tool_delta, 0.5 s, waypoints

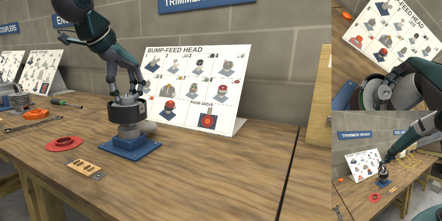R -106 119 539, 1 100 -1, 68 0 74, 30, tips 15 23 124, 21 67 125, 4 69 125. Base. Camera 263, -1 29 96, 100 2 0

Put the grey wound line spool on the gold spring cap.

R500500500500500500515t500493500i500510500m500509500 B499500500
